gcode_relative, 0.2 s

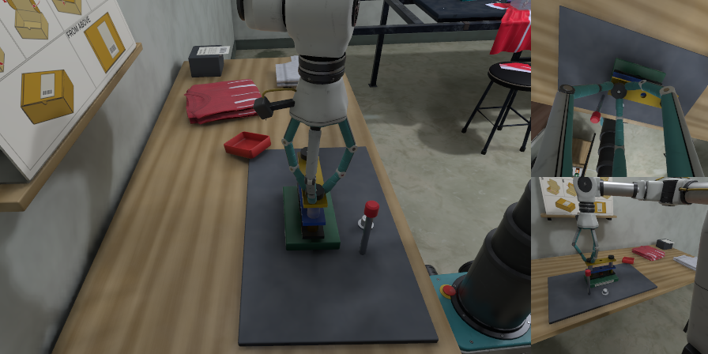R 523 37 141, 0 0 -100, -32 -95 0, 25, tips 0 -20 198, 15 9 198, -17 10 199. Camera 625 473 542, -4 -77 -64, -100 8 -4

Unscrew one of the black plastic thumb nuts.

G91 G1 X0.5 Y0.4 Z0.1 A0.0 B0.1 C24.3 S9.6
M100 (thumb) 0.0 -1.0 1.0
